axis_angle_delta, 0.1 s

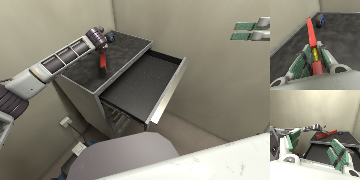R 365 -413 1268, 44 89 -9, 81 -44 -39, 94. L 810 44 1041, 82 0 -58, 0 -100 0, 22. Camera 103 -19 1397, 64 -14 -76, -22 -98 0

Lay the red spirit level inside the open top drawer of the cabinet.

right position: 0.8 -0.1 -2.8; rotation: -0.98 0.09 -0.16 2.9; gripper: 6.3
left position: -0.9 -0.9 5.3; rotation: -0.02 -0.18 -0.98 2.3; gripper: 0.0
